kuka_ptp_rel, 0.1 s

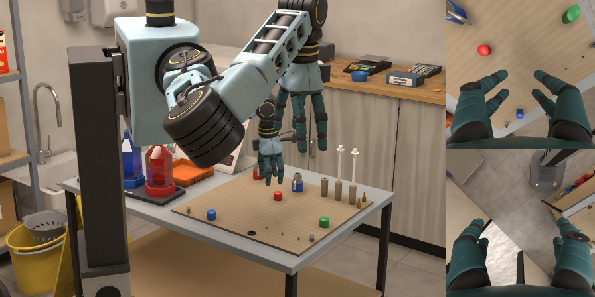R joints 108 104 -70 142 -62 115 134, 242 -340 484, 0 0 -100, 0 100 0, 112, tips 19 -66 131, 19 66 131, -19 66 131, -19 -66 131. L joints 0 34 -10 105 32 -92 103, 412 311 128, 8 0 -100, -6 -100 0, 40, tips 18 28 131, 19 -28 131, -19 -28 131, -19 28 131. Torso joints 859. Base. Camera -156 -1362 839, 23 92 -33, 97 -25 -1

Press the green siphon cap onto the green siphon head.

L: PTP_REL {A1 3.56, A2 -2.21, A3 -3.02, A4 -4.14, A5 -0.95, A6 0.99, A7 -2.36}
L: GRIP(40.3)
